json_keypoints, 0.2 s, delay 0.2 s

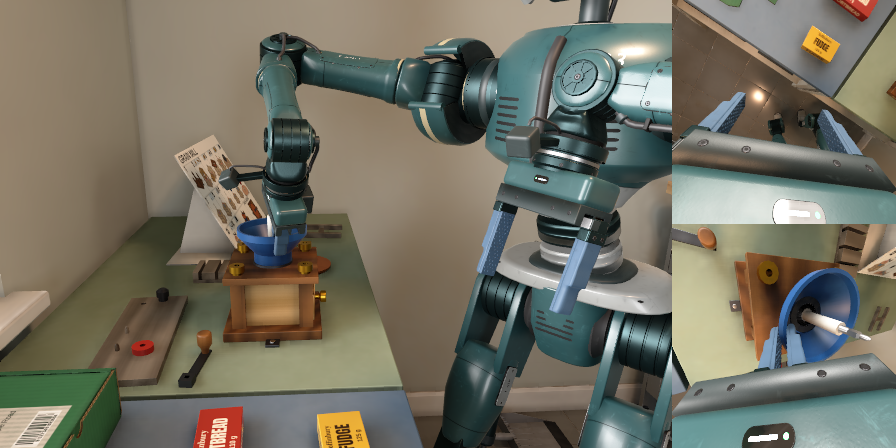R 344 -346 165, -19 -41 -89, -36 -82 45, 9. L 351 93 232, 30 -11 -95, -34 -94 0, 102. Base. Camera 845 333 444, -66 -70 -28, -73 68 0
{"right": {"points": [366.4, -296.6, 272.5, 349.2, -333.6, 158.7, 338.5, -357.4, 171.8]}, "left": {"points": [315.3, 105.3, 345.7, 329.9, 35.4, 231.7, 371.7, 149.6, 232.0]}, "base": [0.0, 0.0, 0.000]}

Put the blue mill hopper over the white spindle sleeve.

{"right": {"points": [366.5, -296.3, 272.7, 353.3, -324.1, 153.8, 334.3, -366.7, 177.3]}}
